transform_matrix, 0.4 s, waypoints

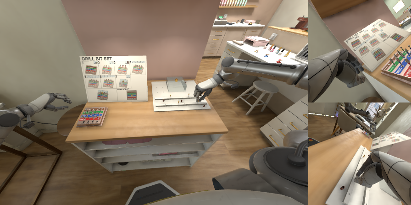R 537 -422 52, 1 6 -100, 18 98 7, 0, tips 17 40 135, 18 58 136, 7 47 75, -11 44 66. L 669 381 76, 47 -33 -82, -67 47 -57, 15, tips 16 -35 134, 24 -66 136, 6 -66 135, -11 -67 131. Base. Head -14 45. Camera 133 -20 517, 68 -17 -71, -24 -97 0
right matrix: -0.984 0.178 0.015 0.537 0.179 0.982 0.065 -0.422 -0.003 0.066 -0.998 0.052; gripper: 0.000; thumb: 0.017 0.040 0.135; index: 0.018 0.058 0.136; middle: 0.007 0.047 0.075; ring: -0.011 0.044 0.066
left matrix: -0.578 -0.669 0.468 0.669 -0.816 0.474 -0.331 0.381 -0.001 -0.573 -0.819 0.076; gripper: 0.015; thumb: 0.016 -0.035 0.134; index: 0.024 -0.066 0.136; middle: 0.006 -0.066 0.135; ring: -0.011 -0.067 0.131
base: 0.000 0.000 0.000
head: -0.244 0.785

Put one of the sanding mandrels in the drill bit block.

right matrix: -0.984 0.178 0.015 0.537 0.179 0.982 0.065 -0.422 -0.003 0.067 -0.998 0.067; thumb: 0.018 0.047 0.133; index: 0.019 0.052 0.134; middle: 0.007 0.047 0.074
left matrix: -0.578 -0.669 0.468 0.669 -0.816 0.474 -0.331 0.380 0.000 -0.573 -0.819 0.076; gripper: 0.014; thumb: 0.016 -0.035 0.135; middle: 0.006 -0.066 0.136; ring: -0.011 -0.068 0.131
head: -0.242 0.784
